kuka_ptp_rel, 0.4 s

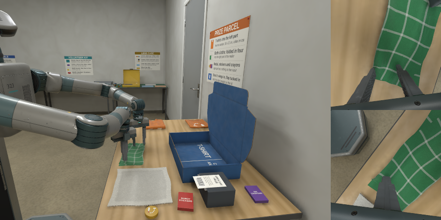R joints 74 9 -92 91 -106 86 -37, 561 54 782, 0 0 -100, 87 50 0, 0. L joints 74 39 -88 92 -103 82 -18, 638 237 780, 0 0 -100, -95 -31 0, 55. Torso joints 678. Base. Camera 655 -872 1302, 13 96 -26, 99 -14 1

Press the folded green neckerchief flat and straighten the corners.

R: PTP_REL {A1 -0.40, A2 -0.14, A3 -0.25, A4 -0.48, A5 -0.36, A6 -0.38, A7 -0.23}
L: PTP_REL {A1 -0.42, A2 -0.18, A3 -0.11, A4 -0.42, A5 -0.30, A6 -0.41, A7 -0.17}
